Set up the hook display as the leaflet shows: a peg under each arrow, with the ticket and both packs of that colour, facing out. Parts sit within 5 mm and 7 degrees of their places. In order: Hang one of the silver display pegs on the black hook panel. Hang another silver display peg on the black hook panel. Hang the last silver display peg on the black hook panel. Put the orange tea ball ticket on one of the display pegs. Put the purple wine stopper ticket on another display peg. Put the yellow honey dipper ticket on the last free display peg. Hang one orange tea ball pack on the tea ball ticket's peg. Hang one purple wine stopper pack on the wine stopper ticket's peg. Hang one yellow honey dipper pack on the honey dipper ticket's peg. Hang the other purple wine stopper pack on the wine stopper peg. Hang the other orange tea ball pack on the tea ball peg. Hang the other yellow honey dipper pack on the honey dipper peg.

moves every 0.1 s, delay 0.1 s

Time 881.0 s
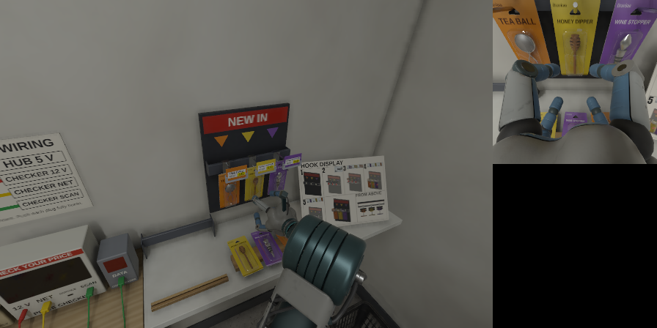C530 R517632401463528588573567509078t500451657i548500657m500548657r452500657e527570302

R508516484475500490500
R506518488475500490500t500499500i501500500
R505519492476500489500
R504520493476500489500
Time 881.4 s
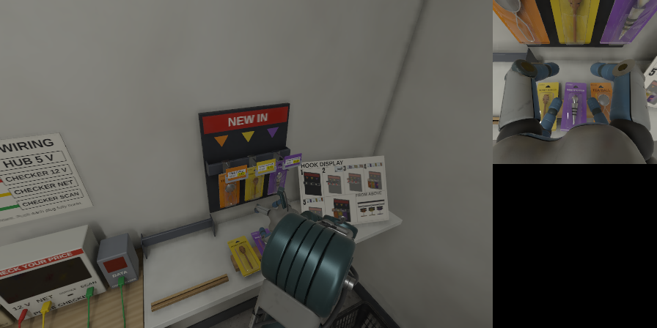C530 R521640393469562572582555487082t500450658i550500657m500550657r449500657e518562295

R504521493476500489500
R504520494476500490500
R503520494477500490500
R503520494478501490500
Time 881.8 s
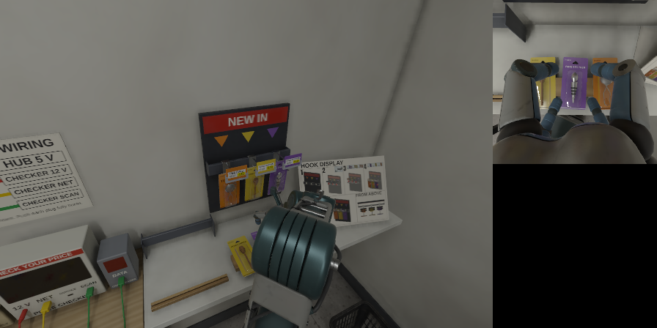C530 R523650390480586546589536472082t500449658i550500657m500550657r449500657e515562299

R502517495481500491500
R501513496485500493500
R501509498490500496500
R500505499495500497500
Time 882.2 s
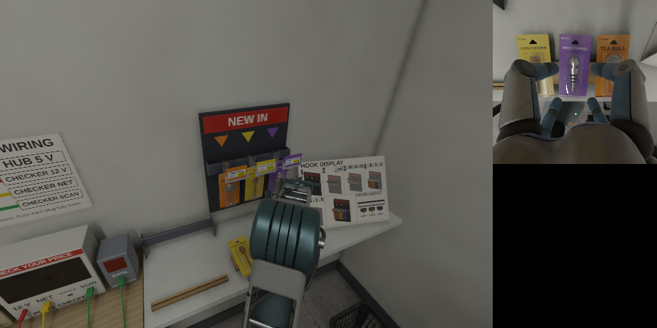C530 R524656387490597523592517464082t500449658i550500657m500550657r449500657e514564308

hold
hold
R500500500500500500500
hold
R500502500499500500500
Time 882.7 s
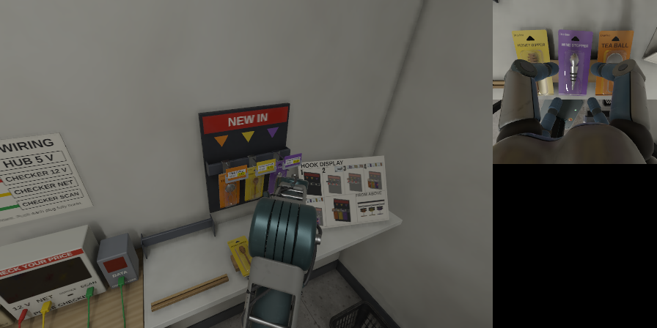C530 R524657387492598520592515464082t500449658i550500657m500550657r449500657e513565310

R499507501497501499500
R498514503494502498500
R496520504491503497500
R496524504489504496500e496517526
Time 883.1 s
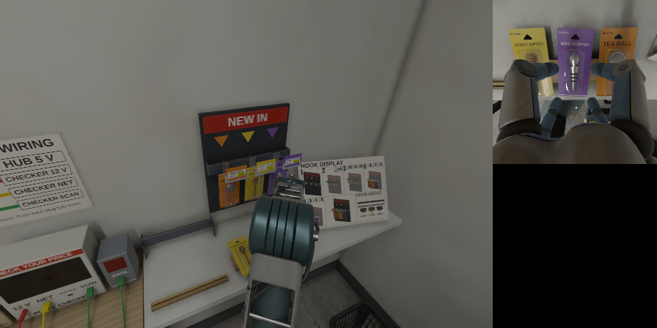C530 R523662387494599514592511461082t500449658i550500657m500550657r449500657e513568316

R497524504491503496500e495519523
R498522503493501497500
R499516501
R500510501498500499500
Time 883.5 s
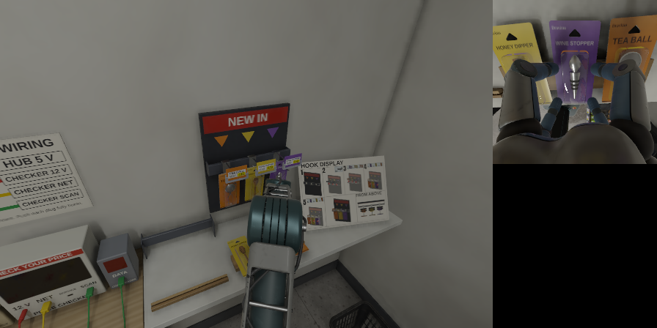C530 R522671388499600501591501458082t500449658i550500657m500550657r449500657e512575324

hold
R500502500
hold
Rm500501500
Rt500505500i495500500m500496500r505500500
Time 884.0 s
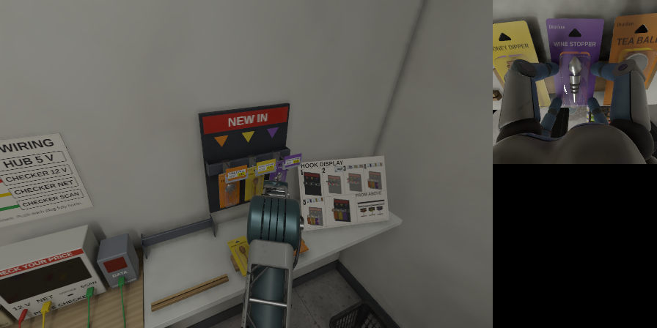C530 R522672389500600500591500458082t500450658i550500657m500550657r450500657e512575325

hold
Rt500505500m500495500
Rt500505500i495500500m500495500r505500500
Rt500505500r505500500
Rt500501500i501500500m500495500r499500500
Rt500504499i494500499m500494499r506500499
Rt500512496i481500495m500482495r518500495
Rt500520494i470500490m500471491r530500490
Rt500521493i469500489m500470489r531500489
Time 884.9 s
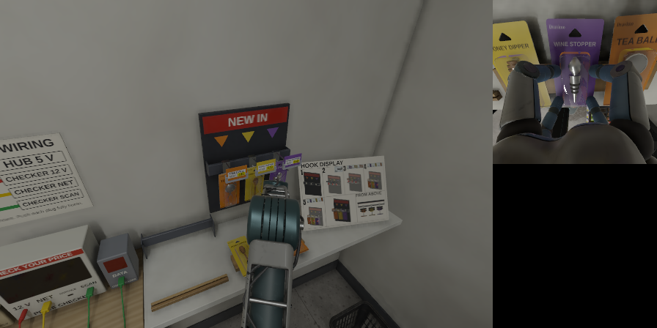C530 R522673389500600500591500458068t500457657i544500657m500543657r456500657e512575325

R500500500
R501493499501500501500t500519494
R501484498502500501500
R502478495506501503500
R502479494508500504500
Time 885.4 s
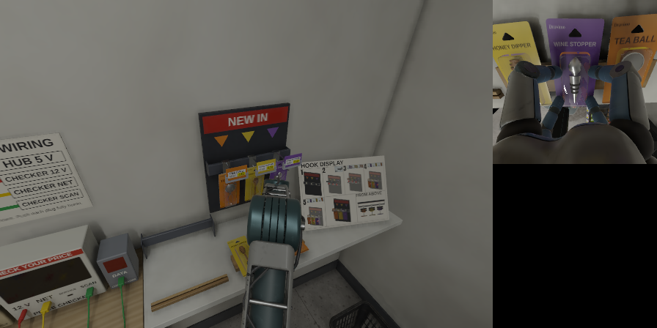C530 R522669388499600501591501458067t500457656i543500657m500543657r457500657e512574323

R502484495507500503500
R502490497504500502500
hold
hold
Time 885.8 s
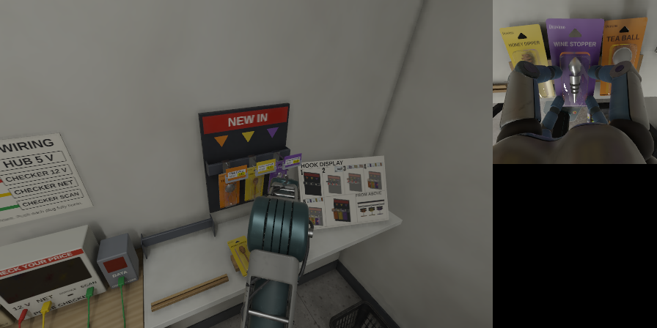C530 R523663387495599511590509458067t500457656i543500657m500543657r457500657e512569315

hold
R503494500504500502500
R508487500510500504500
R514480499515499506500
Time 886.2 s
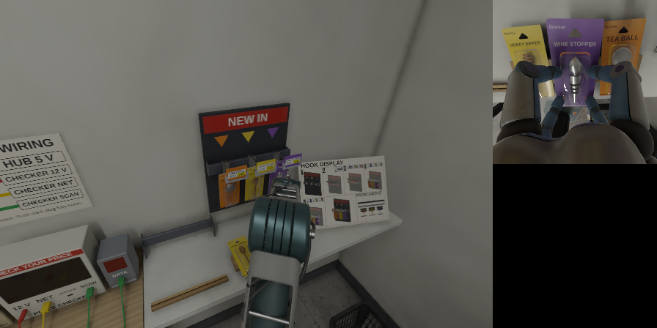C530 R524662386494599513590511458067t500457656i543500657m500543657r457500657e513568313

R517476500519499507500
R518473501521499509500
R518472501522499509500
R518473504522499509500
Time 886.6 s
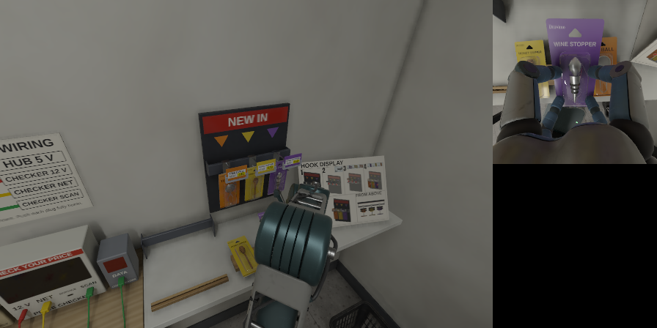C530 R530650388483589542588533466067t500457656i543500657m500543657r457500657e518562300

R517474507522499509500
R516476509523499510500
R515478511523499510500
R514479514523499509500e525509505
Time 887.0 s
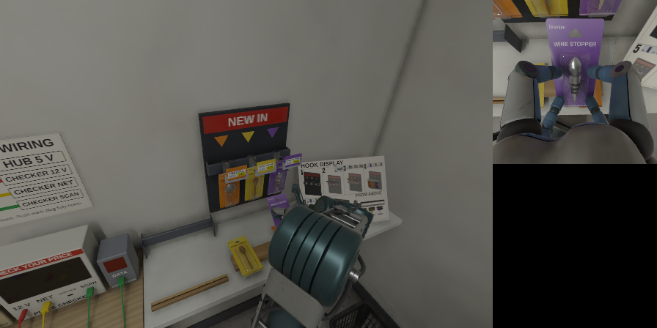C530 R537639391472568568583553481067t500457656i543500657m500543657r457500657e525561298

R512480517523499509500e529515509
R511481518522499509500
R511483519521499509500
R510486517519499508500
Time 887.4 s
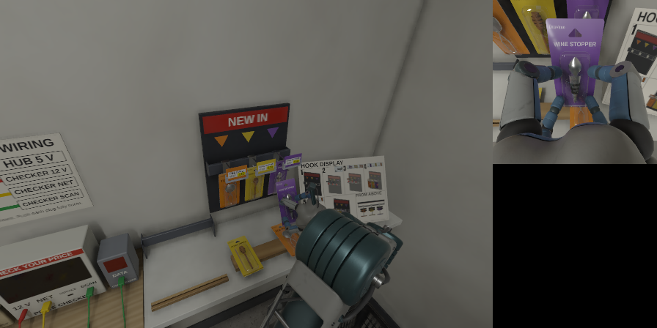C530 R542629399465539585576565502067t500457656i543500657m500543657r457500657e536568302

R507490513515499506500
R504493508510500504500
R501497505506500502500
R500499503
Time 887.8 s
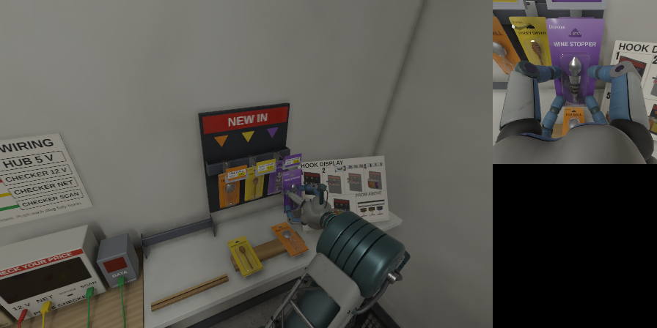C530 R544624403462520590571569515067t500457656i543500657m500543657r457500657e543573306

hold
hold
hold
R496501509502500501500
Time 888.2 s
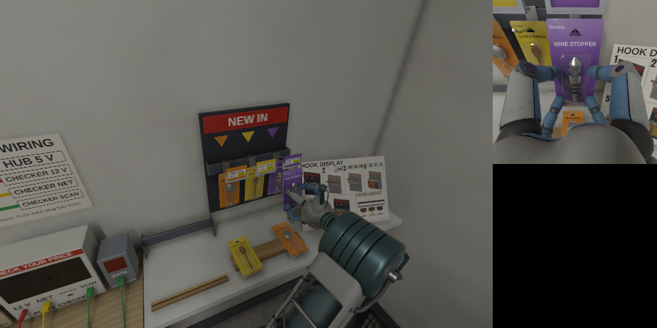C530 R544624404462518591571569516067t500457656i543500657m500543657r457500657e544573306

R492503518504500503500
R489505523506500503500
R489505523507500503500
R490505522508500504500
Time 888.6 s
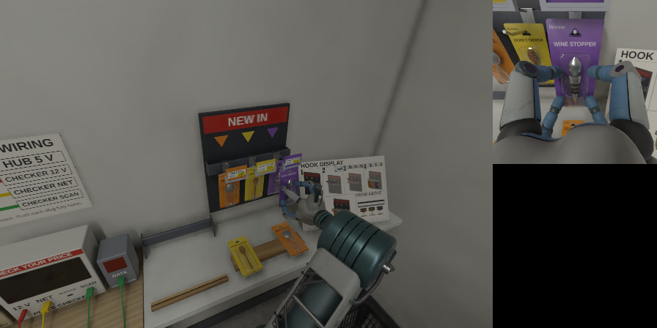C530 R541625412461511591568570521067t500457656i543500657m500543657r457500657e545576311

R491506523509500504500
R491506522510501504500
R491504520510501504500e502526519
R493503514507500503500
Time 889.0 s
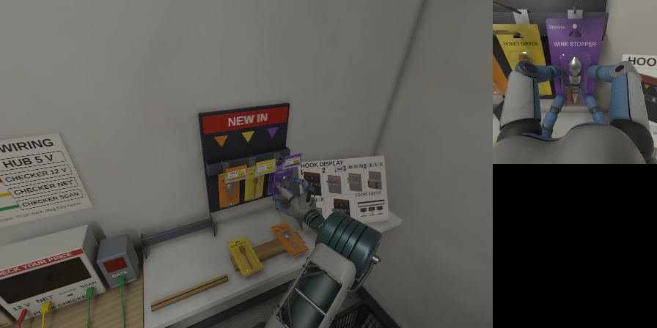C530 R537627422461495592564570531067t500457656i543500657m500543657r457500657e548588323

R496502509
R499501504
hold
hold
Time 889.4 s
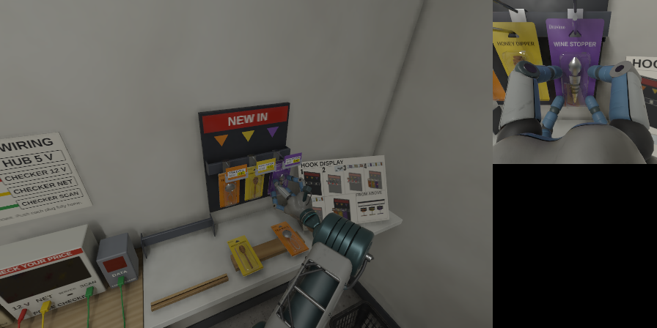C530 R535627425461492592563570533068t500457657i544500657m500543657r457500657e548591325

R500500500t500514497i477500493m501477493r523500493
Rt500505499i492500498m500492498r508500498
Rt500499500i501500500m500501500r499500500
Rt500497500i503500500m500503500r497500500
Rt500495500i505500500m500505500r495500500
Rt500486500i514500500m500514500r486500500
Rt500485500i515500500m500515500r485500500
Rt500491500i509500500m500509500r491500500
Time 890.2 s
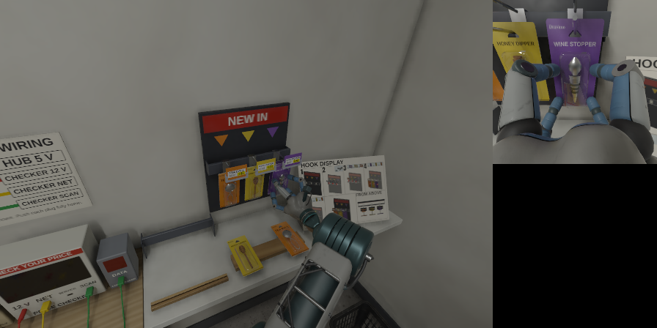C530 R535627425461492592563570533088t500446657i553500657m500553657r447500657e548591325

Rt500498500
Ri499500500r501500500
Rt500501501
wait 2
R504500491499500499500t500505500i495500501m500495501r505500501
R508501481496501498500
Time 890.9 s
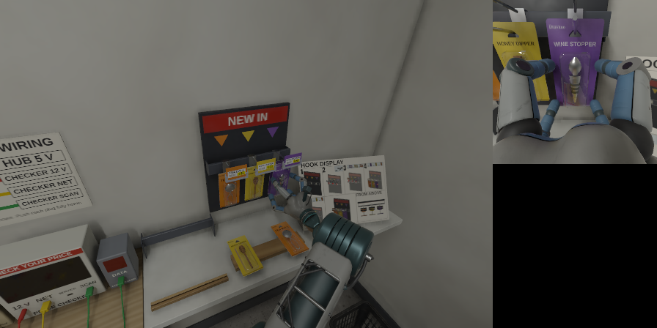C530 R535627425461492592563570533099t500441658i558500657m500559657r442500657e548591325

R511502475490501496500t500505499i495500500m500495500r505500500
R510504474483500493500t500504500i495500500m500495500r504500500
R511506475479499491500t500508499i488500498m500488498r512500498
R510507476477499490500t500502500i498500500m500497500r502500500
